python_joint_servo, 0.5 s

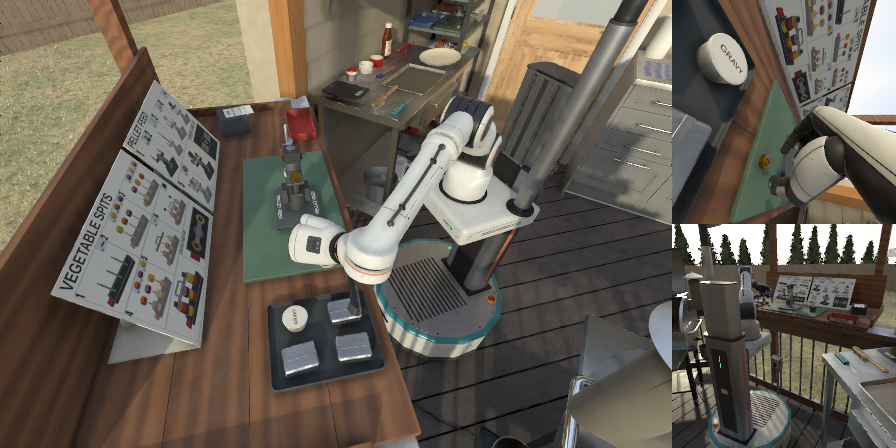R joints -34 47 59 -90 115 18, 670 176 1010, -35 -59 -73, 85 -52 1, 26, tips 21 33 176, 22 99 178, 9 61 105, -14 57 94, -30 55 85. Torso joints 492. Base. Camera 819 696 1649, -25 -66 -71, -94 35 0
arm.servo_j([-0.585, 0.824, 1.033, -1.564, 2.005, 0.317])
arm.gripper.move(0.026)
arm.move_thumb(0.021, 0.033, 0.176)
arm.move_index(0.022, 0.099, 0.178)
arm.move_middle(0.009, 0.061, 0.105)
arm.move_ring(-0.014, 0.057, 0.094)
arm.move_little(-0.030, 0.055, 0.085)
torso.move(0.492)
base.move(0.000, 0.000, 0.000)

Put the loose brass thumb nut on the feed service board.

arm.servo_j([-0.589, 0.870, 0.978, -1.622, 2.072, 0.237])
arm.gripper.move(0.025)
arm.move_index(0.021, 0.100, 0.178)
arm.move_little(-0.030, 0.055, 0.084)
